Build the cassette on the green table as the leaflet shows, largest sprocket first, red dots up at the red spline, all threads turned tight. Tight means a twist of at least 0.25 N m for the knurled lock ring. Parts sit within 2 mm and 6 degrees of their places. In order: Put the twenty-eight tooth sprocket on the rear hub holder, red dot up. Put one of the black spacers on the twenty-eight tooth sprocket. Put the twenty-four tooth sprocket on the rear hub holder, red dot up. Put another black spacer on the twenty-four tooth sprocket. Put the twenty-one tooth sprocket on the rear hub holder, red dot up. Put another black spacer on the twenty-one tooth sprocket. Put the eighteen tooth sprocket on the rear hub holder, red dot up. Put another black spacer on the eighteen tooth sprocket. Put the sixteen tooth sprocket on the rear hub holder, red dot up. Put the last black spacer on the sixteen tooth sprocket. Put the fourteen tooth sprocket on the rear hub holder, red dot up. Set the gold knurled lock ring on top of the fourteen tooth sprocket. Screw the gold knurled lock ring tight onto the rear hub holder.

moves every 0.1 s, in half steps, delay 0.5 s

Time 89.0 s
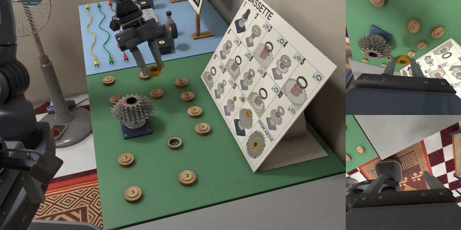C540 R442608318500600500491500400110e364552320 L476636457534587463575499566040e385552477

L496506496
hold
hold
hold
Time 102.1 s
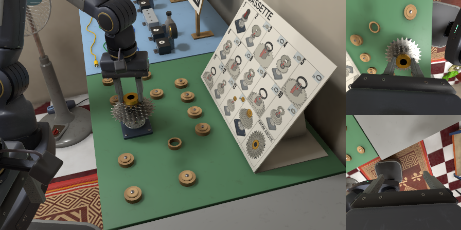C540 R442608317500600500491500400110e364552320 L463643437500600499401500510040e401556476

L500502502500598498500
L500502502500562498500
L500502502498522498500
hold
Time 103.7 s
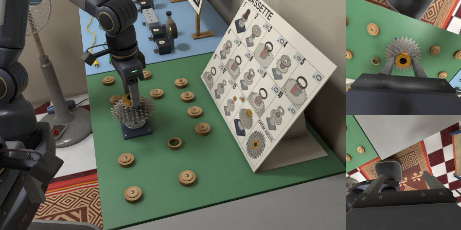C540 R442608317500600500491500400110e364552320 L463643438500600500448500585050e402557478

L498502500498396500500
L498500502500394500500
L498500500500394500500
L498502500500396500500
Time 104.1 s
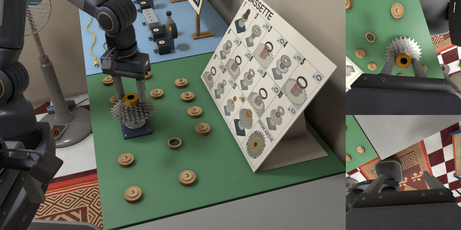C540 R442608317500600500491500400110e364552320 L463643438500600500403500523050e401556476

L498502500500396500500
L498502502500396500500
L498500502500394500500
L498500500498396500500
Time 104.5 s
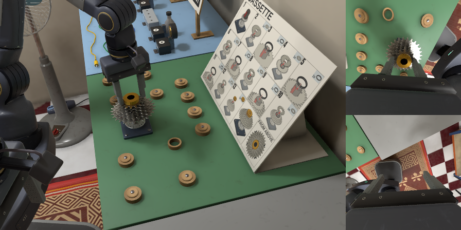C540 R442608317500600500491500400110e364552320 L463643438500600500415500447050e400555474

L498502500498396500500
L498502500500398500500e500500500
L498502500500396500500
L498502502500394500500
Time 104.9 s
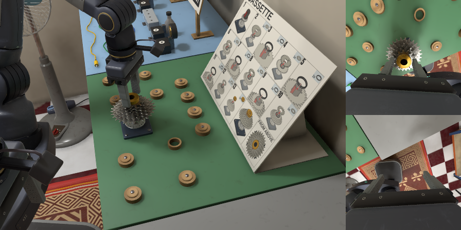C540 R442608317500600500491500400110e364552320 L463643438500600500477500403050e400554472

L498500502500396500500
L498500500500398500500
L498502500500396500500
L500502500500396500500
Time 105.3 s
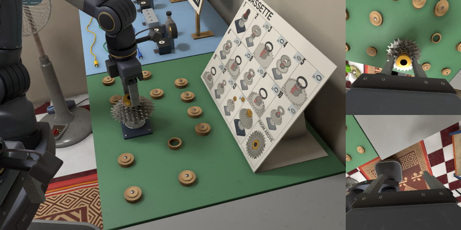C540 R442608317500600500491500400110e364552320 L463643438500600500551500414050e399554471

L500502500500404500460
L498502500500444498460
L498502502500490498460
L498500502500546500500
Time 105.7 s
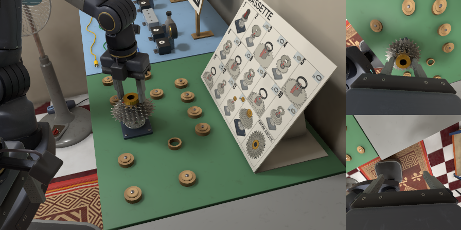C540 R442608317500600500491500400110e364552320 L463642438500600500597500477050e399553470

L498500502500586500460
L502500502500600500490
L502500502500606500490
L500500502500608500490
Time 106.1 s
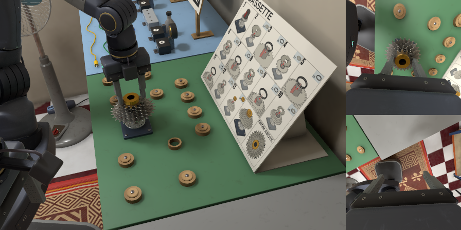C540 R442608317500600500491500400110e364552320 L463643438500600500592500539050e399553468

L500500502500606500500
L500500502500608500500
L500500502500606500500
L500500502500604500500
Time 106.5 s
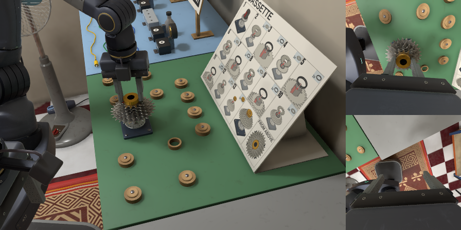C540 R442608317500600500491500400110e364552320 L463643437500600500599500490041e399553470

L500500502500606500500
L500500504500606500500
L500500504500606500500
L500500504500606500500
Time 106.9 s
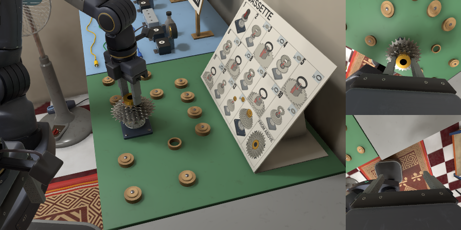C540 R442608317500600500491500400110e364552320 L463643437500600500562500422041e399554471

L500500504500604500500
L500500504500606500500
L500500504500606500500
L500500504500604500500
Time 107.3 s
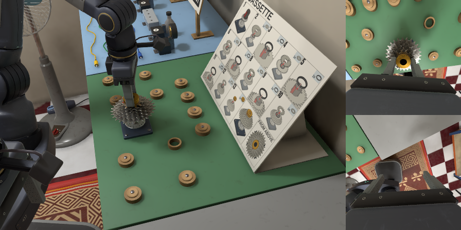C540 R442608317500600500491500400110e364552320 L463643437500600500490500400041e400554473

L500500504500604500500
L502500504500606500500
L502500504500606500500
L502500504500606500500
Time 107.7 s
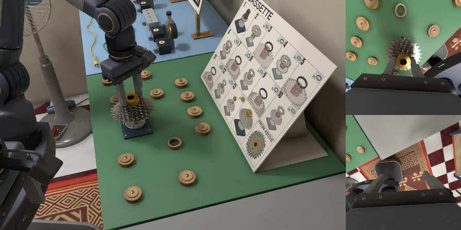C540 R442608317500600500491500400110e364552320 L463643437500600500422500437041e400555474

L502500504500604500500
L502500504500606498500
L502500504500606498500
L502500504500604498500e505508516
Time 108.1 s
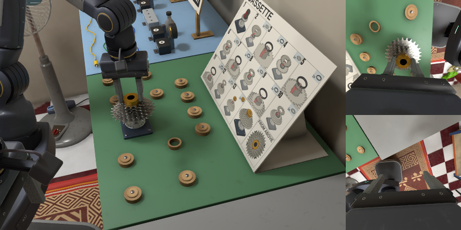C540 R442608317500600500491500400110e364552320 L463643437500600500400500509041e401556476

L502500504500598498500
L502500504500562498500
L502500504500524498500
hold
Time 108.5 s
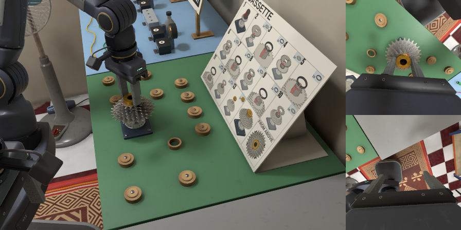C540 R442608317500600500491500400110e364552320 L463643437500600500436500577041e402557478

hold
L504500504500496498510
L504500504500486496500
L504500504500450496500
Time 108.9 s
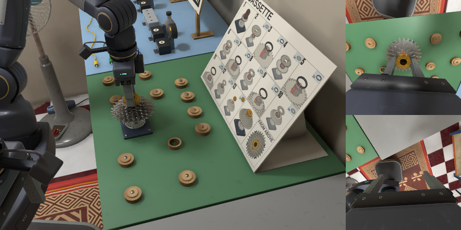C540 R442608317500600500491500400110e364552320 L463643437499600500495500600041e403558480

L502500502498414498500
L498500500498398500500
L498500500500398500500
L498502500500396500500
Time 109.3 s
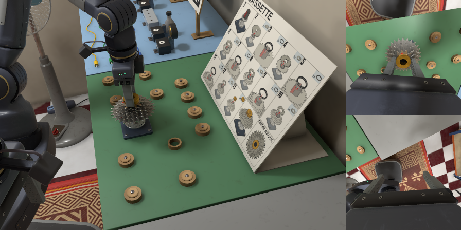C540 R442608317500600500491500400110e364552320 L463643437499600500497500600041e403558480

L498502500498398500500
L498502502498396500500
L498502502500394500500
L498502500500398500500
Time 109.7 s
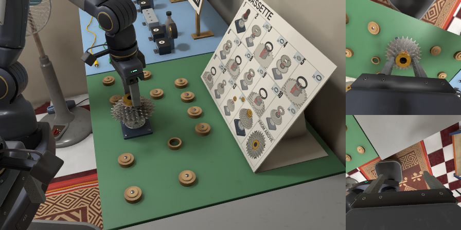C540 R442608318500600500491500400110e364552320 L463643438501600500446501584051e402557479

L498500500500396500500
L498500500498396500500
L498502500498396500500
L498502500500398500500
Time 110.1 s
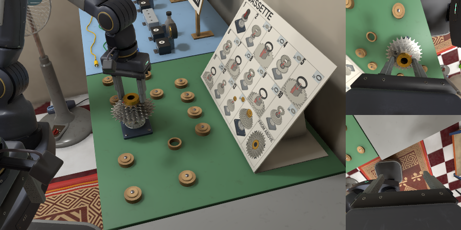C540 R442608317500600500491500400110e364552320 L463643438501600499402501521051e401556477

L498502500500398500500
L498500500498396500500
L498500502498398500500
L498502502498396500500
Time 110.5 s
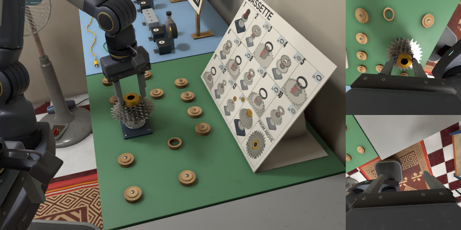C540 R442608317500600500491500400110e364552320 L463643438501600500415501447051e400555475

L498502500500396500500
L498500500500396500500
L498500500498396500500
L498502502498398500500
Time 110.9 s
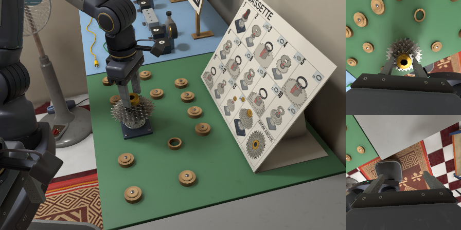C540 R442608317500600500491500400110e364552320 L463643438501600500476500403051e400554473

L498502502498398500500
L498502500500398500500
L498502500500396500500
L500502500498396500500
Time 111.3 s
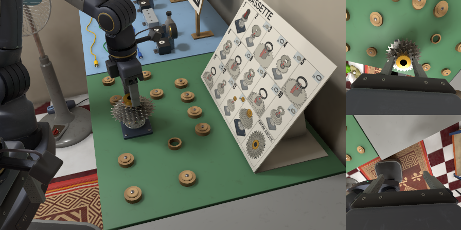C540 R442608317500600500491500400110e364552320 L463643438501600500552500415051e399554471

L500500502498398500500
L498500502500398500500
L498502500500404500460
L498502500500446500460
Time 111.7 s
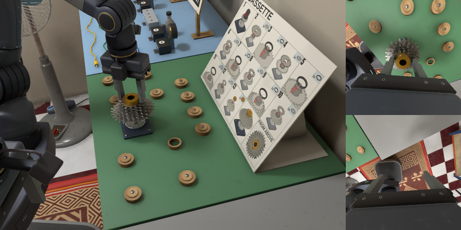C540 R442608317500600500491500400110e364552320 L463643438501600500597499475051e399553470

L498502500500492500460
L502500504500546498460
L504500504500590498490
L504500504500610498490
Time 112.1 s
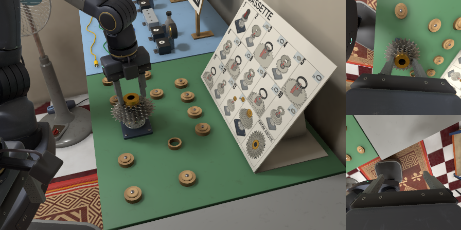C540 R442608317500600500491500400110e364552320 L463643438501600500586500551051e398552468

L504500504500612498490
L504500504500614498500
L504500504500610498500
L504500504500614496500
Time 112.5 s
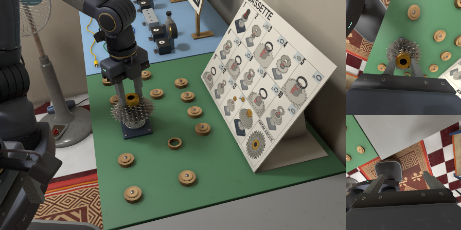C540 R442608317500600500491500400110e364552320 L463643437500600500581500559040e398552468

L504500504500614496500
L504500504500614496500
L504500504500612498500
L504500504500610498500
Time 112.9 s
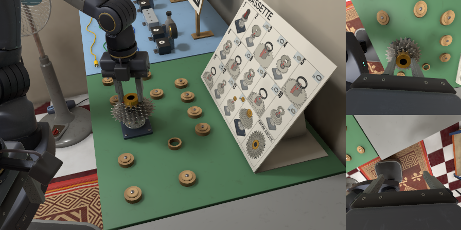C540 R442608317500600500491500400110e364552320 L463643437500600500598500482040e399553469

L504500504500612496500
L504500504500612496500
L504500504500614498500
L504500504500612498500e505506516
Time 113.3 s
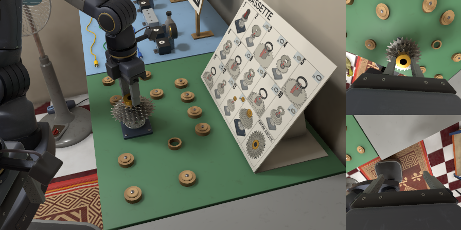C540 R442608317500600500491500400110e364552320 L463643437500600500552500415040e399554471

L504500504500612498500
L504500504500612498500
L504500504500612498500
L504500504500612498500
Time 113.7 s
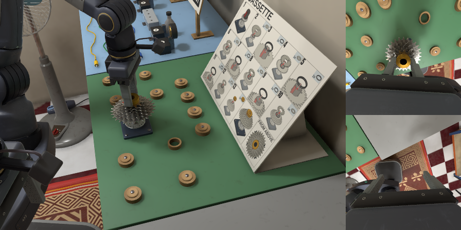C540 R442608317500600500491500400110e364552320 L463643437500600500473500404040e400554473

L504500504500614498500
L504500504500614498500
L504500504500610496500
L504500504500600496500
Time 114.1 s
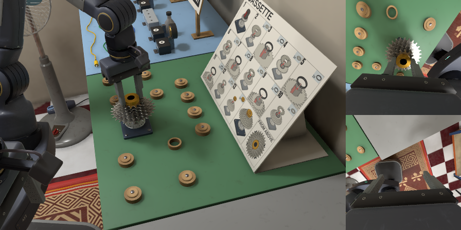C540 R442608317500600500491500400110e364552320 L463643437500600500411500455040e401555475

L504500504500584496500
L504500504500576496500
L504500504500572496500
L504500504500548498500
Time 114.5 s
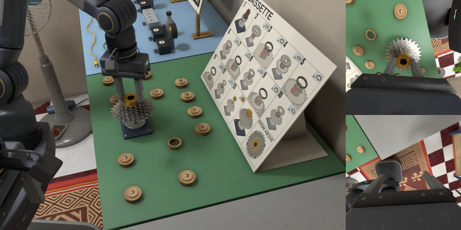C540 R442608317500600500491500400110e364552320 L463643437500600499406500533040e402556477

L502500502500522498500
hold
hold
L498500502500506498519
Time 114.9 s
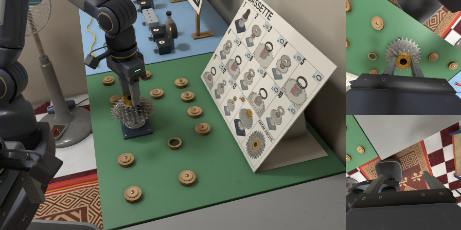C540 R442608317500600500491500400110e364552320 L463643437500600500443500582040e402557478

hold
hold
hold
hold
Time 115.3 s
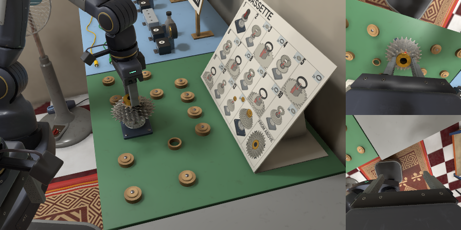C540 R442608317500600500491500400110e364552320 L463643438500600500459501591040e402557479

hold
L498494502
L498478502
L492456501
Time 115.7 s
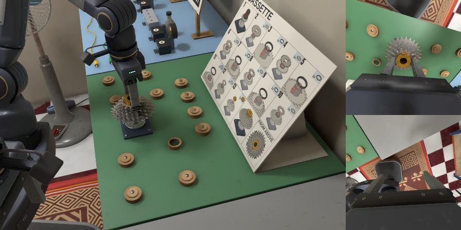C540 R442608317500600500491500400110e364552320 L463643438501600500461501592052e402557479

L480436500
L466426503
L451428506
L449440505
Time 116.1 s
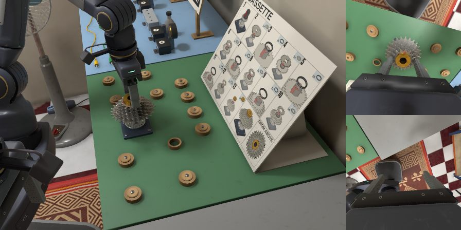C540 R442608317500600500491500400110e364552320 L463642438501600500462501592059e402557479

L459458504
L474478504
L488490501
hold
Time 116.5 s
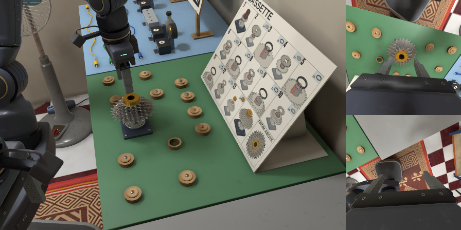C540 R442608317500600500491500400110e364552320 L459630438501600500462501592059e393554479

hold
hold
hold
hold
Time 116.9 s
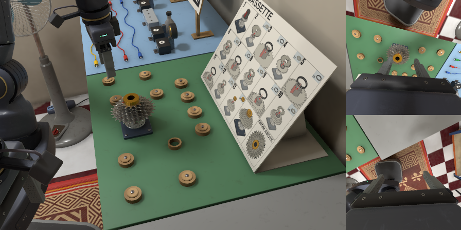C540 R442608317500600500491500400110e364552320 L451619439502600500462501592059e383552478

hold
hold
hold
hold
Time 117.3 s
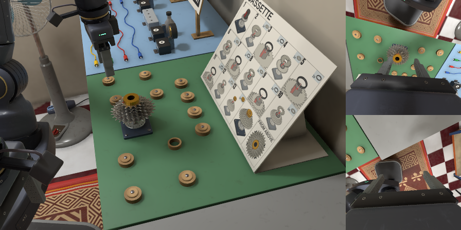C540 R442608317500600500491500400110e364552320 L451619439501600500462501592059e383552478

hold
hold
hold
hold
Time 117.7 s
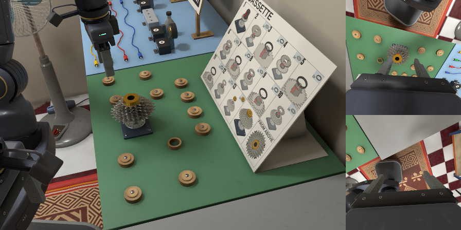C540 R442608317500600500491500400110e364552320 L451619439501600500462501592059e383552478

hold
hold
hold
hold
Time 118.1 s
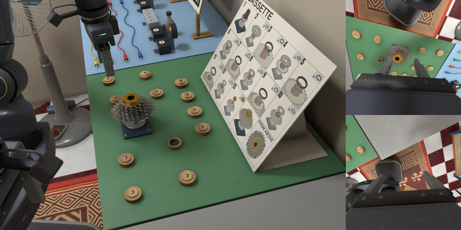C540 R442608317500600500491500400110e364552320 L451619439501600500462501592059e383552478

done
